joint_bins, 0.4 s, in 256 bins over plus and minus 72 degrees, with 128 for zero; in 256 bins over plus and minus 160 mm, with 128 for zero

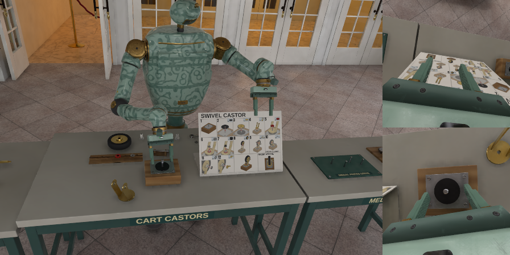R joints 33 24 -34 98 52 -103 -116, 540 -204 88, 47 -1 -89, 3 -100 3, 78. L joints 61 40 -37 101 93 -118 -113, 570 260 300, 49 -10 -87, -19 -98 0, 60. Torso joints 421. Base. Camera 1600 -437 902, -82 28 -50, 29 95 6

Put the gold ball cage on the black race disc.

121 125 129 149 142 108 143 180 128 128 128 128 128 128 128 140 128 128 128 128
